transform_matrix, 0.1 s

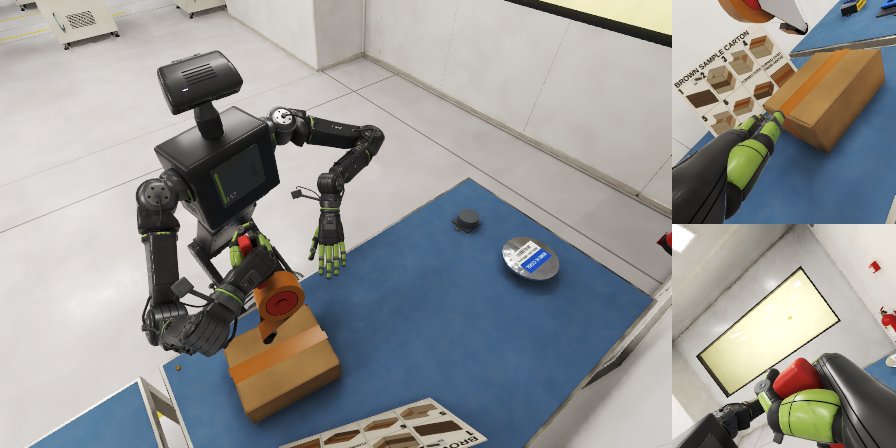R 376 -161 1284, -80 59 -11, 55 79 28, 0, tips 51 67 94, 19 34 75, 5 32 75, -8 28 74, -19 27 73. L 362 56 970, -2 -15 -99, -71 70 -10, 29, tips 55 -104 74, 27 -143 96, 5 -153 102, -18 -145 98, -40 -123 85. Base. Camera 844 -395 1851, -45 49 -75, 76 65 -3
right matrix: -0.253 0.548 -0.797 0.376 -0.163 0.788 0.594 -0.161 0.954 0.280 -0.110 1.284; gripper: 0.000; thumb: 0.051 0.067 0.094; index: 0.019 0.034 0.075; middle: 0.005 0.032 0.075; ring: -0.008 0.028 0.074; little: -0.019 0.027 0.073
left matrix: -0.708 -0.706 -0.018 0.362 -0.695 0.702 -0.154 0.056 0.121 -0.096 -0.988 0.970; gripper: 0.029; thumb: 0.055 -0.104 0.074; index: 0.027 -0.143 0.096; middle: 0.005 -0.153 0.102; ring: -0.018 -0.145 0.098; little: -0.040 -0.123 0.085
base: 0.000 0.000 0.000

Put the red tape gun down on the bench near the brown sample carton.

right matrix: -0.315 0.522 -0.792 0.362 -0.143 0.799 0.584 -0.142 0.938 0.297 -0.177 1.279; thumb: 0.048 0.076 0.088; index: 0.020 0.034 0.073; middle: 0.005 0.032 0.072; ring: -0.008 0.028 0.071; little: -0.018 0.027 0.070
left matrix: -0.695 -0.716 -0.064 0.362 -0.700 0.694 -0.166 0.108 0.163 -0.071 -0.984 0.983; index: 0.027 -0.144 0.096; middle: 0.004 -0.153 0.102; ring: -0.018 -0.145 0.097; little: -0.041 -0.123 0.084
